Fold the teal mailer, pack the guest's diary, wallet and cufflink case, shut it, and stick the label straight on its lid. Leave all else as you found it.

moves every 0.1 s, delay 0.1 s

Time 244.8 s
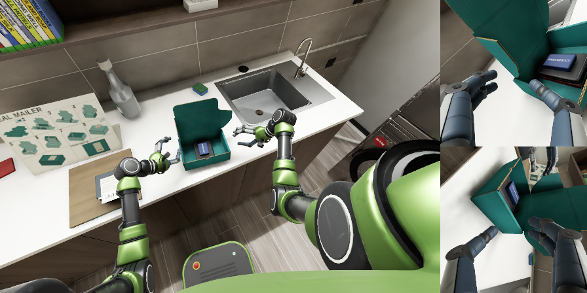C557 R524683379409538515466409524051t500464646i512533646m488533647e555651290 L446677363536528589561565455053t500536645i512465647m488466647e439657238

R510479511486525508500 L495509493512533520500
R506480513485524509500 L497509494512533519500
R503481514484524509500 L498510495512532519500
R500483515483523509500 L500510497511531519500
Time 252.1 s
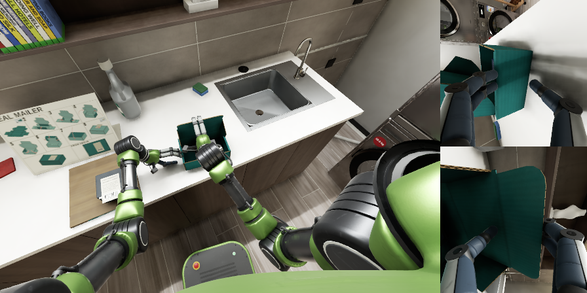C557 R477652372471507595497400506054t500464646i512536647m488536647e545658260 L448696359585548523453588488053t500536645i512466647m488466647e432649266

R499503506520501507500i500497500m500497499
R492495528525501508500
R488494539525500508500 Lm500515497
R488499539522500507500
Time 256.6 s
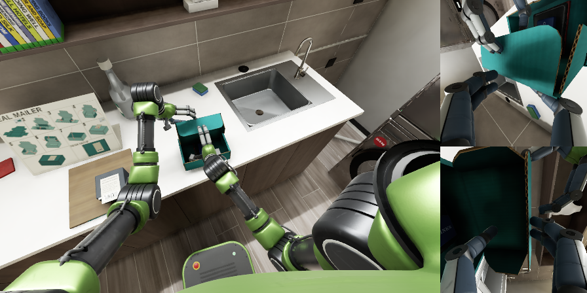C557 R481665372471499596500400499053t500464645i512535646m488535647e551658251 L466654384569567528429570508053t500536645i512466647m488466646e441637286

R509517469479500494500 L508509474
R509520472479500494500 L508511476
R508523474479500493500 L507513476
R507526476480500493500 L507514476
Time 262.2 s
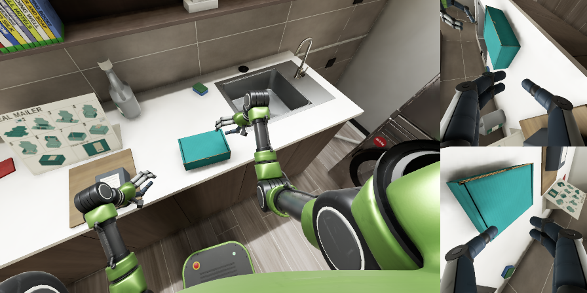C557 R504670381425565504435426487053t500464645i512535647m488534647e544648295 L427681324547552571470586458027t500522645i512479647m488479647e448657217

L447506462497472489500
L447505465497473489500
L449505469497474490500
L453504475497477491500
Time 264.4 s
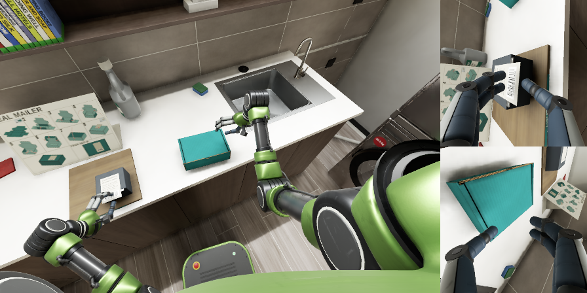C557 R504670381425566504435426487053t500464645i512535647m488534647e544648295 L389685305511551585521583448027t500522645i512479647m488479647e452657221

L498500504
hold
hold
Lt500496500i500505500m500505500
Li500506500
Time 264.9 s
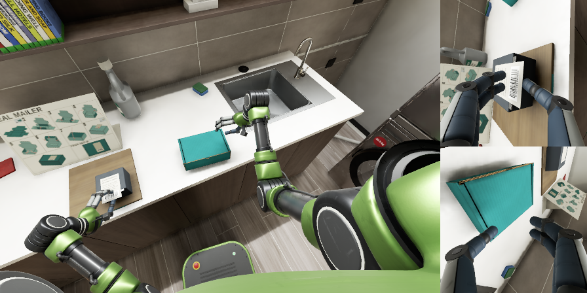C557 R504670381425566504435426487053t500464645i512535647m488534647e544648295 L388686307511551585521583448027t500522645i512479647m488479647e450657222

Lt500496500i500506500m500506500
Lt500496501i500506500m500506500
Lt500496501i500506500m500506500
Lt500495500i500506500m500506500
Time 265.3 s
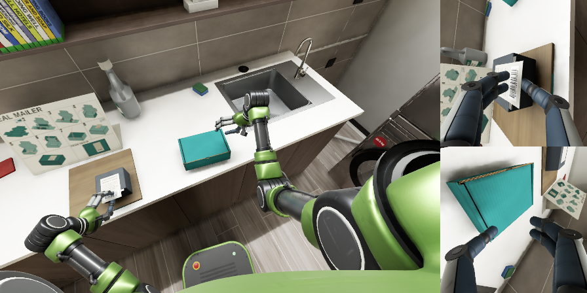C557 R504670381425566504435426487053t500464645i512535647m488534647e544648295 L388686307511551585521583448014t500517646i512486647m488486647e450657222

Lt500494500i500506500m500506500
Lt500494500i500506500m500506500
Lt500494500i500506500m500506500
Lt500494499m500501499
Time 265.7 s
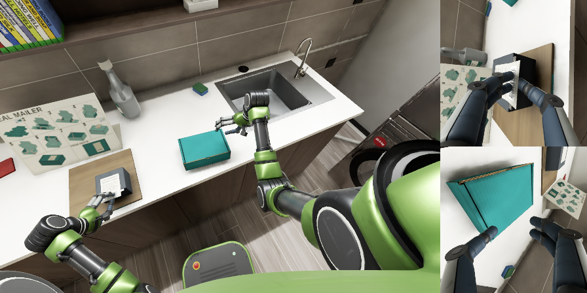C557 R504670381425566504435426487053t500464645i512535647m488534647e544648295 L388686307511551585521583448003t500512646i512492647m488491647e450657222

Lt500494497i500504498m500506497
Lt500487492i500510494m500513493
Lt500480488i500517490m500520490
Lt500479487i500517490m500521489
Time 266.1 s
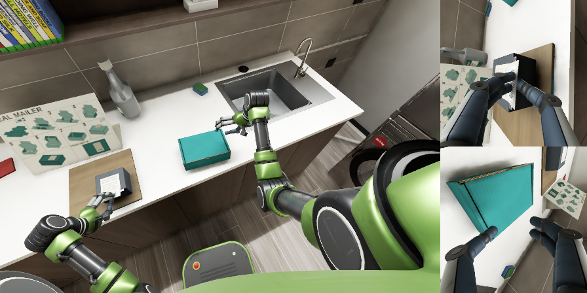C557 R504670381425566504435426487053t500464645i512535647m488534647e544648295 L388685307511551586521583448000t500508645i512495646m488492647e450657222

Lt500480489m500520490
hold
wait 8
L500500499
L500496499501500501500
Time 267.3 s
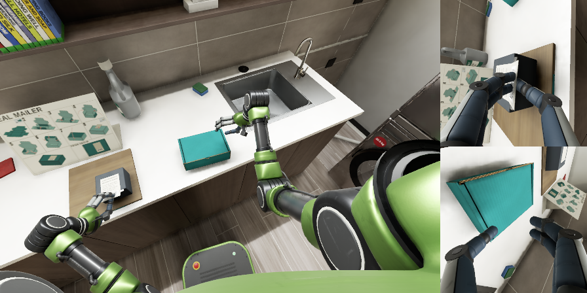C557 R504670381425566504435426487053t500464645i512535647m488534647e544648295 L388685307511550586521583448000t500507644i512496646m488493646e450657222

L500491500502500501500
L499487501503500501500
L499484501504500501500
L499482501505500502500
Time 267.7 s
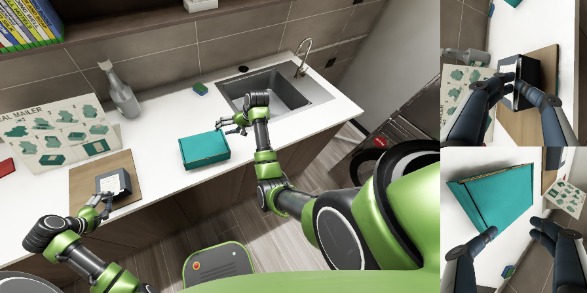C557 R504670381425566504435426487053t500464645i512535647m488534647e544648295 L388682308510549587521584450000t500507644i512495646m488495646e450657222

L499481501506500503500
L500479501507500503500
L500477501508500504500
L500475501509500504500
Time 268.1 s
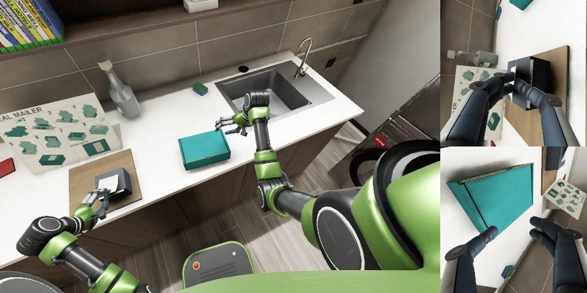C557 R504670381425566504435426487053t500464645i512535647m488534647e544648295 L388676309509543590518588457000t500507644i512495646m488495646e451657222

L501476502509500504500
L512482508
L525490515503501500500
L539495524
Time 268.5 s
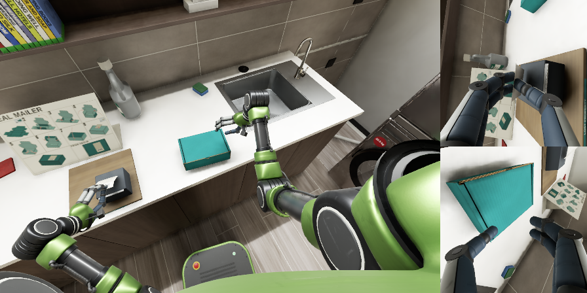C557 R504670381425566504435426487053t500464645i512535647m488534647e544648295 L389668311507535593515592464000t500507644i512495646m488495646e452657221

L548497529500501498500
L554498532500500497500
L556497533500500497500
L556498533500500497500
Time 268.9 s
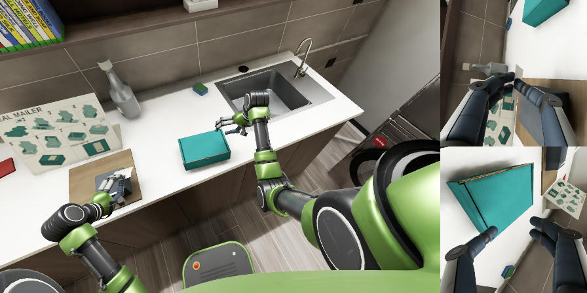C557 R504670381425566504435426487053t500464645i512535647m488534647e544648295 L406667321508535593517592464000t500507644i512495646m488495646e454656215

L556497534500501497500
L556498535
L556498535500501498500
L556498535500501497500
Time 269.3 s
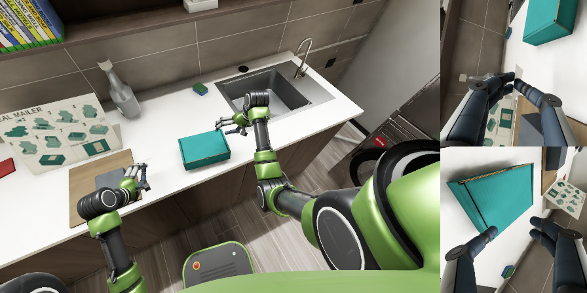C557 R504670381425566504435426487053t500464645i512535647m488534647e544648295 L425667333510535593519591464000t500507644i512495646m488495646e450656211

L556498535
L555499536499501497500
L555499536499501497500
L555500536499501497500
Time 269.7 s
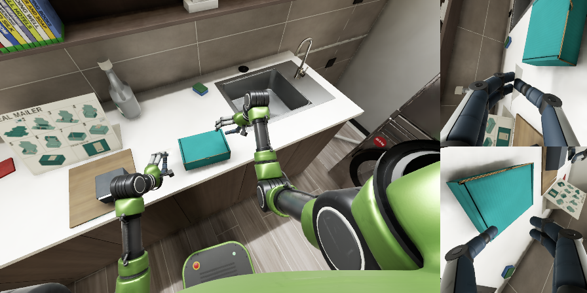C557 R504670381425566504435426487053t500464645i512535647m488534647e544648295 L444667345511535593522590463000t500507644i512495646m488495646e444657216

L555500535499501497500
L556501535499501497500t500482490i500518490
L555501534499501496500
L553502533
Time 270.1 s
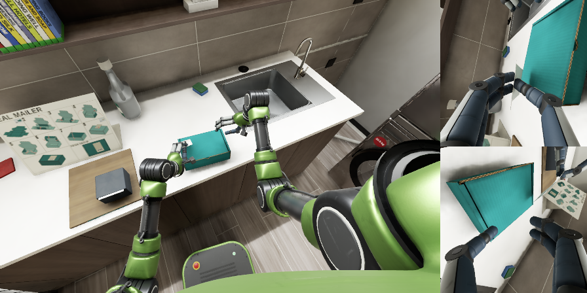C557 R504670381425566504435426487053t500464645i512535647m488534647e544648295 L464667357513536592524589462000t500507644i512496646m488495646e442658229

L550503531499500496500
L545504527499501496500
L537505523
L524503514500501498500
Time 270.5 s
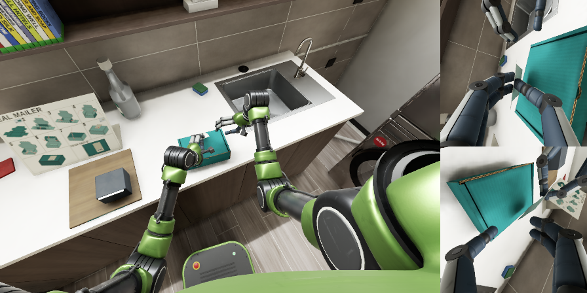C557 R504670381425566504435426487053t500464645i512535647m488534647e544648295 L481668368514537592528588461000t500507644i512496646m488495646e446656242

hold
hold
hold
hold
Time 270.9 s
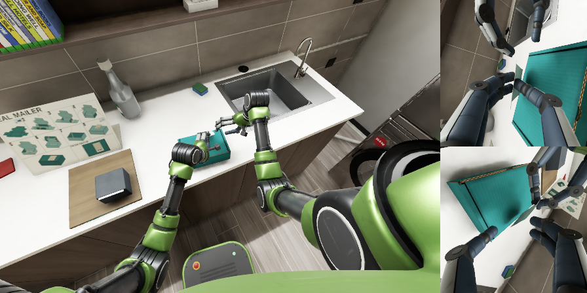C557 R504670381425565504435426487053t500464645i512535647m488534647e544648295 L485669371515536592529587461000t500507644i512496646m488495646e448656246

hold
hold
L499500499
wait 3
R494502503 L499506498496501500500
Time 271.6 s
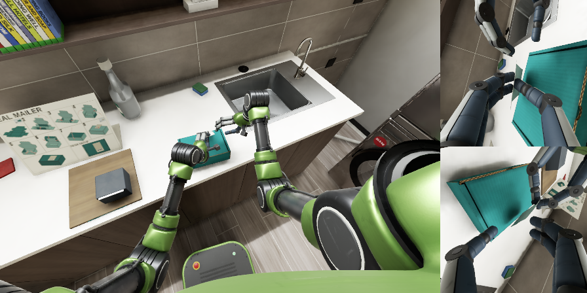C557 R504670381425565504435426487053t500464645i512535647m488534647e544648295 L485669371515536592529587461000t500507644i512496646m488495646e448656246

R488505507 L499513497492502500500
R484507510 L500516495490502499500
R483507511 L501516493491501499500
R484507510 L502514491492500498500
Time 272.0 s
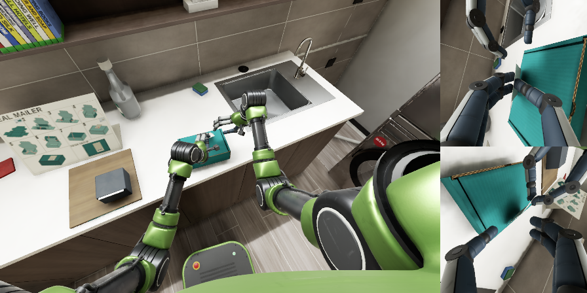C557 R501671383424565504435425487053t500464645i512535647m488534647e543647297 L485673370517543589528584454000t500507644i512496646m488495646e448655248

R484506509 L503512490493500498500
R489503506
L501504495
R498500500
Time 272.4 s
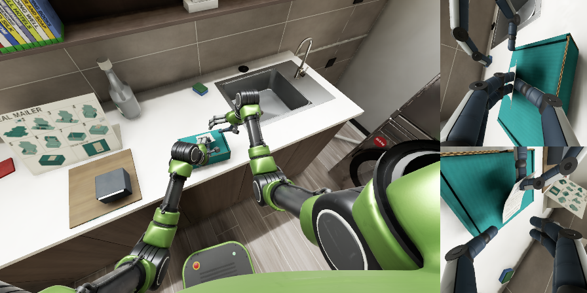C557 R496674387425565504435425487053t500464645i512535647m488534647e541646300 L486677367518550585530579447000t500507644i512496646m488495646e448655248

Lt500483491m500519490
hold
R500499499500499500500
hold
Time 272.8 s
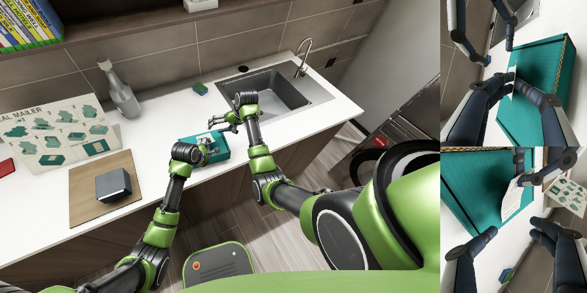C557 R495674387425565504435426487053t500464645i512535647m488534647e541645300 L486678367518550585530579447000t500507644i512496646m488495646e448655248

L500500498499501500500
L499503497498501500500
R493500496 L499506496496502499500
R480501492 L499508495496502499500
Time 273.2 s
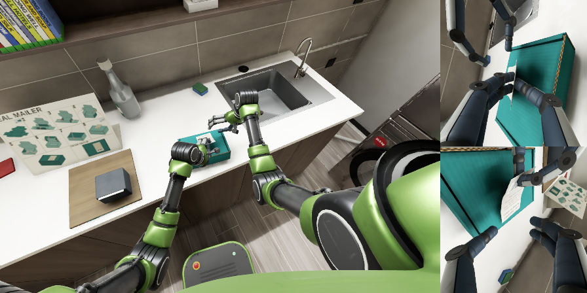C557 R495674387424565503435425486053t500464645i512535647m488534647e541645300 L486678367519551584530579446000t500507644i512496646m488495646e448655248

R467503488 L499508494495503498500
R461504486 L498508494496503498500
R462505487 L498506495496502499500
R468508489
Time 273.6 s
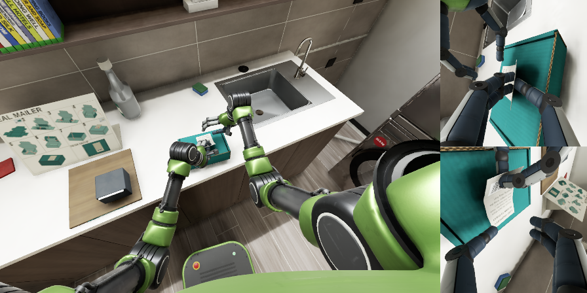C557 R487675384425566504435426486053t500464645i512535647m488534647e538646298 L485681365522555581529575441000t500507644i512496646m488495646e447655248

R477510492
R488511495
R496511497
R500510498
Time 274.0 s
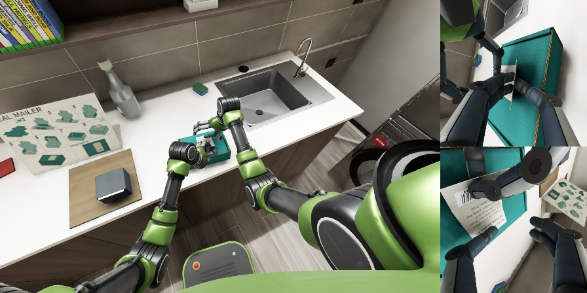C557 R478678382425566503435426486053t500464645i512535647m488534647e535646297 L486683365523557579529574439000t500507644i512496646m488495646e448655249

R500508498
R500505499
Rt500498501
Rt500496501
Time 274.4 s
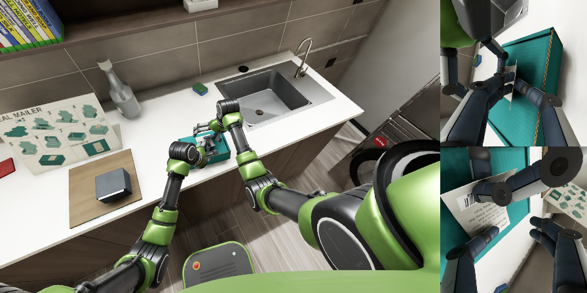C557 R478681382425565504435426486050t500467645i512535647m488534647e535647296 L485682365523557579529574439000t500507644i512496646m488495646e448655249

Rt500495501
Rt500494501
Rt500493501 Lt500491496i500510495m500510495
Rt500492501 Lt500499500i500501500m500501500
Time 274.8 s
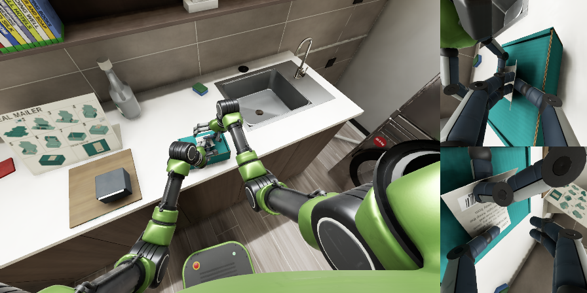C557 R478681382425566504435426486049t500468645i512535647m488534647e535647297 L485682365523557579529574439000t500507644i512496646m488495646e448655249

Lt500502500i500498500m500499500
Rt500491501 Lt500503500i500497500m500497500
Lt500504500i500496500m500496500
Rt500490501 Lt500508500i500492500m500492500
